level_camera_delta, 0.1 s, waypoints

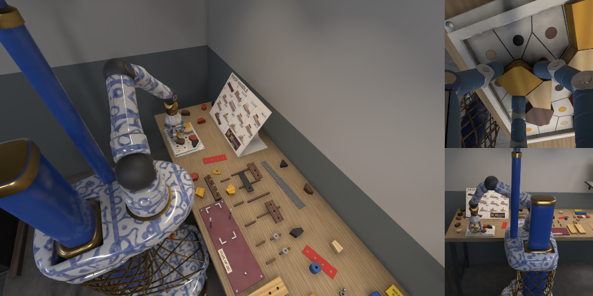R -239 813 857, 0 100 1, 93 0 -38, 41, tips 0 -28 146, 24 14 146, -25 14 146. Base. Camera 842, 3 74 68, 100 -4 0

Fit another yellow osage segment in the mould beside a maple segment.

R500498500500500500502t500499500i501500500m499501500 B500500500
